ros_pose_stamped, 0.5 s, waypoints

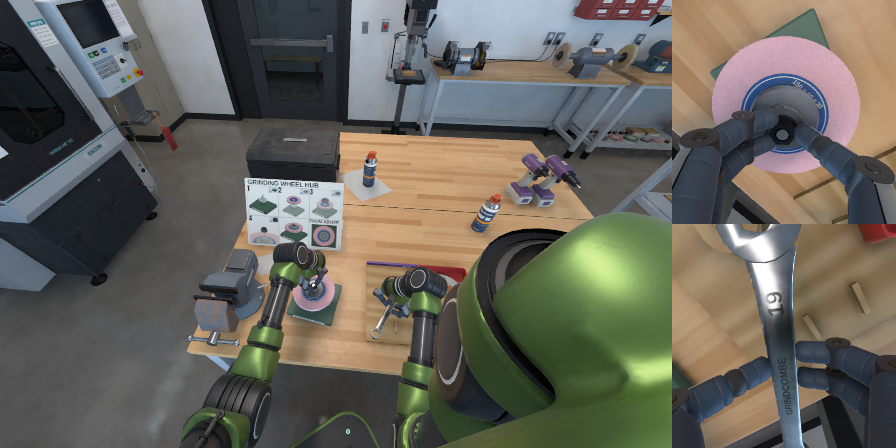R 336 -379 1017, -2 0 -100, -89 -45 2, 16, tips 0 -17 130, 12 16 130, -12 16 130. L 527 -187 1041, -1 5 -100, 22 -97 -5, 13, tips 0 17 145, 12 -13 146, -12 -13 146. Base. Camera 103 -41 1835, 59 -33 -74, -49 -87 0
right_pose: {position: {x: 0.3357, y: -0.3795, z: 1.0166}, orientation: {x: 0.850, y: -0.526, z: -0.010, w: 0.005}}
right_gripper: {position: 0.0156}
right_thumb: {thumb_x: 0.0000, thumb_y: -0.0169, thumb_z: 0.1296}
right_index: {index_x: 0.0115, index_y: 0.0157, index_z: 0.1303}
right_middle: {middle_x: -0.0115, middle_y: 0.0159, middle_z: 0.1303}
left_pose: {position: {x: 0.5273, y: -0.1873, z: 1.0414}, orientation: {x: -0.994, y: -0.109, z: 0.003, w: 0.027}}
left_gripper: {position: 0.0130}
left_thumb: {thumb_x: 0.0000, thumb_y: 0.0167, thumb_z: 0.1446}
left_index: {index_x: 0.0115, index_y: -0.0134, index_z: 0.1456}
left_middle: {middle_x: -0.0115, middle_y: -0.0134, middle_z: 0.1458}
base: {forward: 0.0000, left: 0.0000, turn_left: 0.000}

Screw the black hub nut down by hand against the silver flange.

right_pose: {position: {x: 0.3593, y: -0.3607, z: 1.0268}, orientation: {x: 0.940, y: -0.342, z: 0.000, w: -0.004}}
right_gripper: {position: 0.0010}
right_thumb: {thumb_x: 0.0000, thumb_y: -0.0111, thumb_z: 0.1267}
right_index: {index_x: 0.0115, index_y: 0.0112, index_z: 0.1283}
right_middle: {middle_x: -0.0115, middle_y: 0.0121, middle_z: 0.1288}
left_pose: {position: {x: 0.5253, y: -0.1871, z: 1.0411}, orientation: {x: -0.873, y: 0.487, z: -0.009, w: 0.021}}
left_gripper: {position: 0.0000}
left_thumb: {thumb_x: 0.0000, thumb_y: 0.0086, thumb_z: 0.1425}
left_index: {index_x: 0.0115, index_y: -0.0084, index_z: 0.1446}
left_middle: {middle_x: -0.0115, middle_y: -0.0099, middle_z: 0.1447}
base: {forward: 0.0000, left: 0.0001, turn_left: 0.000}
